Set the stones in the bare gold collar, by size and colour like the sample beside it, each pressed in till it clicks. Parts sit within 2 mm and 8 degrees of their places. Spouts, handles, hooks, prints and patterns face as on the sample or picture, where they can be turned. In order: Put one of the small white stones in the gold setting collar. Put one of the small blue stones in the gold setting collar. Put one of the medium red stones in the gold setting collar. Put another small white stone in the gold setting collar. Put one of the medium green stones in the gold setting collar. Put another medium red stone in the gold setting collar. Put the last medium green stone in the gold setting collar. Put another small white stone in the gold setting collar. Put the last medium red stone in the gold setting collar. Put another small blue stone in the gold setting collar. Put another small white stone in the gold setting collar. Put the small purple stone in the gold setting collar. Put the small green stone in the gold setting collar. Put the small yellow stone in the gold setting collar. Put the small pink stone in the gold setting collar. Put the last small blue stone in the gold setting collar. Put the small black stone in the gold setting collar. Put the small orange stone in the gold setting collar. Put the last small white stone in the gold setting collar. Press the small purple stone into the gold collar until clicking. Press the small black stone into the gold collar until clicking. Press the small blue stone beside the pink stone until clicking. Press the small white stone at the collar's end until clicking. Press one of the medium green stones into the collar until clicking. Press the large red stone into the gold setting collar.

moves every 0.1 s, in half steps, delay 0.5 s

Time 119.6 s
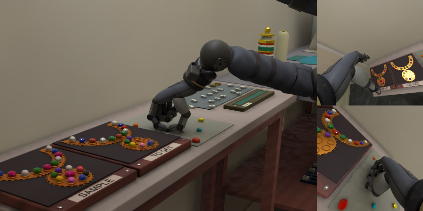C514 R512588535500600500409500541001t518534606i519557607m506543572r490540564l479539558e609559549 L483497473500600500594500467096t515512623i521394624m504394625r487393622l472396602e517485393

R478460423500488500500m500500497r500501497l500501498
R475478413500486500500
R474492409500486500500m500500497r500501498l500501498
R476498412500486500500
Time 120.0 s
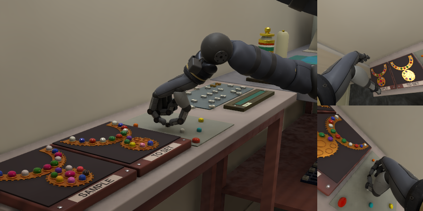C514 R512585535500600500408500539001t517534606i518557608m506543568r490540561l479539555e609557550 L483497473500600500594500467096t515512623i521394624m504394625r487393622l472396602e517485393

R479506418500486500500
R481512429500488500500m500502499r500501499l500501499
R488516452498490501500
R495518476498492501500
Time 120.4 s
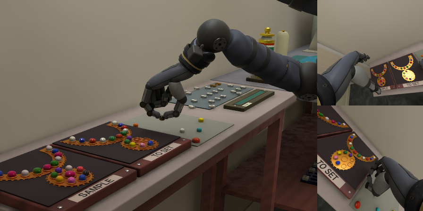C514 R507576517500600500404500528001t518534606i519556608m506543565r490541558l478541553e598556546 L483497473500600500594500467096t515512623i521394624m504394625r487393622l472396602e517485393

R498514491r500501499
hold
hold
hold
